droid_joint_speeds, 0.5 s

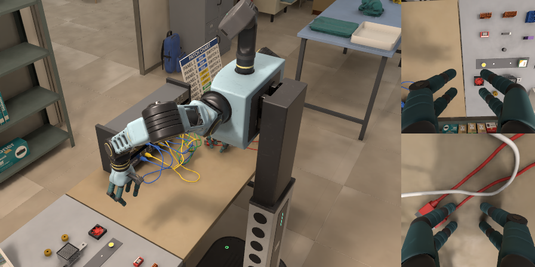R joints 24 62 -78 119 39 -66 -110, 269 -229 15, 0 0 -100, -100 8 0, 39, tips 18 -28 131, 19 27 131, -19 27 131, -19 -27 131. L joints 20 125 -52 134 -82 48 106, 268 426 230, 0 0 -100, 6 100 0, 38, tips 18 27 131, 19 -27 131, -19 -27 131, -19 27 131. Torso joints 826. Base. Camera -478 1129 1219, 43 -68 -59, -85 -53 0

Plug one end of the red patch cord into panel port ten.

[0.01, -0.16, -0.33, 0.19, -0.35, -0.16, -0.29, 0.66, 0.002, 0.001, -0.002, 0.000, 0.000, 0.000, 0.000, 0.000, 0.000, 0.000, 0.000, 0.000, 0.00, 0.00, 0.00, 0.00, 0.01, 0.00, 0.00, 0.66, 0.000, 0.000, 0.000, 0.000, 0.000, 0.000, 0.000, 0.000, 0.000, 0.000, 0.000, 0.000, -0.002, 0.000, 0.000, 0.000]
